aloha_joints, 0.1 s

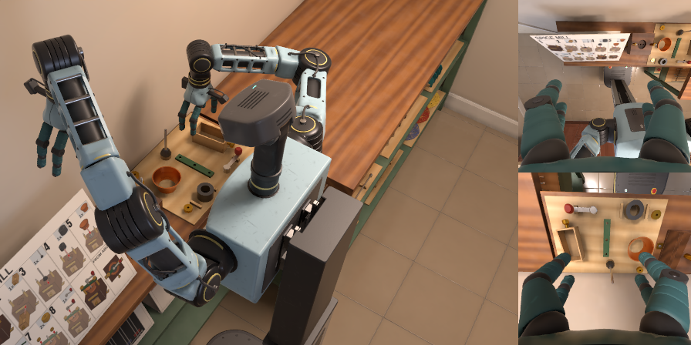R joints 81 72 -74 115 91 -98 -49, 422 -306 217, -1 0 -100, -3 100 0, 92, tips 19 -54 131, 19 54 131, -19 54 131, -19 -54 131. L joints 170 24 -138 71 -27 115 -61, 376 211 583, 0 0 -100, 0 -100 0, 112, tips 19 66 131, 19 -66 131, -19 -66 131, -19 66 131. Torso joints 775. Base. Camera -318 835 1572, 27 -59 -76, -85 -51 9
[2.967, 0.420, -2.412, 1.240, -0.475, 2.005, -1.057, 1.00, 0.019, 0.066, 0.131, 0.019, -0.066, 0.131, -0.019, -0.066, 0.131, -0.019, 0.066, 0.131, 1.417, 1.260, -1.287, 2.008, 1.593, -1.715, -0.857, 0.82, 0.019, -0.054, 0.131, 0.019, 0.054, 0.131, -0.019, 0.054, 0.131, -0.019, -0.054, 0.131, 0.775, 0.000, 0.000, 0.000]

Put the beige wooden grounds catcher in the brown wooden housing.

[2.968, 0.420, -2.412, 1.241, -0.475, 2.005, -1.057, 1.00, 0.019, 0.066, 0.131, 0.019, -0.066, 0.131, -0.019, -0.066, 0.131, -0.019, 0.066, 0.131, 1.318, 1.371, -1.331, 1.997, 1.518, -1.579, -1.016, 0.72, 0.019, -0.050, 0.131, 0.019, 0.051, 0.131, -0.019, 0.051, 0.131, -0.019, -0.051, 0.131, 0.775, 0.000, 0.000, 0.000]
